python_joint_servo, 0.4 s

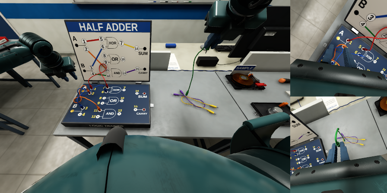R joints 128 71 -95 127 -92 100 -105, 404 -315 380, 49 -19 -85, -37 -93 -1, 11. L joints 87 44 -87 85 72 -77 51, 599 256 186, 36 5 -93, 14 -99 0, 30. Torso joints 411. Base. Head -13 50. Camera 104 -18 535, 63 -15 -77, -23 -97 0
right.servo_j([2.241, 1.234, -1.654, 2.220, -1.606, 1.741, -1.835])
right.gripper.move(0.011)
left.servo_j([1.523, 0.765, -1.520, 1.491, 1.252, -1.349, 0.896])
left.gripper.move(0.030)
torso.move(0.411)
base.move(0.000, 0.000, 0.000)
head.move(-0.234, 0.872)

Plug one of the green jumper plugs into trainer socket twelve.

right.servo_j([2.237, 1.210, -1.645, 2.226, -1.600, 1.725, -1.834])
right.gripper.move(0.000)
